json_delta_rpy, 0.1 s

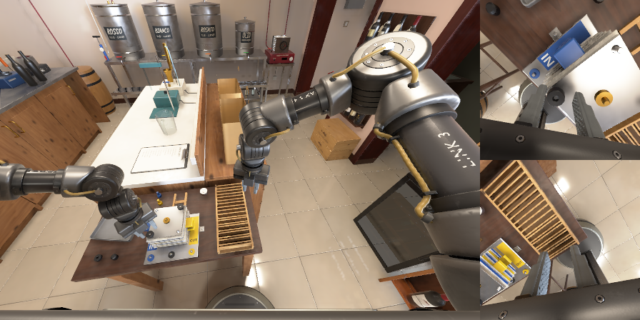R 465 -37 1121, 0 0 -100, -26 -97 0, 30. L 367 355 983, 0 0 -100, 71 -70 0, 38. Base. Head 0 46. Camera 131 0 1616, 70 0 -72, 0 -100 0

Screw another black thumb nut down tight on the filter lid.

{"left": {"position": {"x": 14.4, "y": 8.3, "z": 0.4}, "rotation": {"roll": 0.0, "pitch": 0.0, "yaw": 10.5}}}
